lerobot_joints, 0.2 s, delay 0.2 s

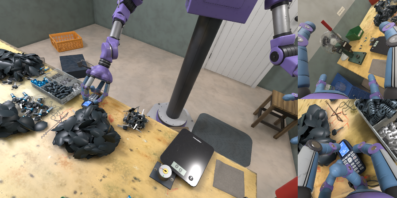R joints -20 48 92 31 -36 -135, 540 -602 19, 68 -20 -71, -68 20 -71, 0, tips 0 -38 179, 32 1 181, 0 -26 114, -31 2 180. L joints 31 20 69 121 -86 38, 761 210 325, 45 -88 -12, -89 -45 0, 195, tips 0 110 179, 110 0 179, 0 -110 179, -110 0 179. Camera 1093 -328 616, -72 3 -69, -10 98 14
{"right_j1.pos": -19.8, "right_j2.pos": 48.4, "right_j3.pos": 92.4, "right_j4.pos": 31.3, "right_j5.pos": -35.7, "right_j6.pos": -135.5, "right_grip.pos": 0, "right_thumb_x.pos": 0.0, "right_thumb_y.pos": -37.5, "right_thumb_z.pos": 179.2, "right_index_x.pos": 31.9, "right_index_y.pos": 0.8, "right_index_z.pos": 181.1, "right_middle_x.pos": 0.0, "right_middle_y.pos": -25.8, "right_middle_z.pos": 113.5, "right_ring_x.pos": -31.3, "right_ring_y.pos": 1.6, "right_ring_z.pos": 180.4, "left_j1.pos": 30.9, "left_j2.pos": 20.0, "left_j3.pos": 68.7, "left_j4.pos": 121.5, "left_j5.pos": -85.6, "left_j6.pos": 38.2, "left_grip.pos": 100, "left_thumb_x.pos": 0.0, "left_thumb_y.pos": 109.8, "left_thumb_z.pos": 178.8, "left_index_x.pos": 109.9, "left_index_y.pos": 0.1, "left_index_z.pos": 178.8, "left_middle_x.pos": 0.0, "left_middle_y.pos": -109.9, "left_middle_z.pos": 178.8, "left_ring_x.pos": -109.9, "left_ring_y.pos": 0.0, "left_ring_z.pos": 178.8}

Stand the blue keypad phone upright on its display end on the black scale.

{"right_j1.pos": -24.9, "right_j2.pos": 52.9, "right_j3.pos": 97.1, "right_j4.pos": 27.8, "right_j5.pos": -35.5, "right_j6.pos": -126.7, "right_grip.pos": 0, "right_thumb_x.pos": 0.0, "right_thumb_y.pos": -37.6, "right_thumb_z.pos": 179.2, "right_index_x.pos": 15.1, "right_index_y.pos": 0.8, "right_index_z.pos": 173.9, "right_middle_x.pos": 0.0, "right_middle_y.pos": -25.7, "right_middle_z.pos": 113.8, "right_ring_x.pos": -14.8, "right_ring_y.pos": 2.0, "right_ring_z.pos": 172.8, "left_j1.pos": 30.9, "left_j2.pos": 20.0, "left_j3.pos": 68.7, "left_j4.pos": 121.5, "left_j5.pos": -85.6, "left_j6.pos": 38.2, "left_grip.pos": 100, "left_thumb_x.pos": 0.0, "left_thumb_y.pos": 109.8, "left_thumb_z.pos": 178.8, "left_index_x.pos": 109.9, "left_index_y.pos": 0.1, "left_index_z.pos": 178.8, "left_middle_x.pos": 0.0, "left_middle_y.pos": -109.9, "left_middle_z.pos": 178.8, "left_ring_x.pos": -109.9, "left_ring_y.pos": 0.0, "left_ring_z.pos": 178.8}
